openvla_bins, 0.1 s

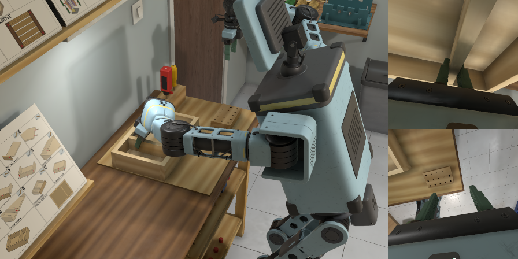R 155 -325 2159, 0 81 58, 39 -53 75, 70. L -219 54 2020, -35 67 65, -38 54 -75, 18. Base. Camera 1281, 0 -81 -58

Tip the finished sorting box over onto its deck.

128 128 128 128 128 128 162 128 128 128 128 128 128 0 128 128 128
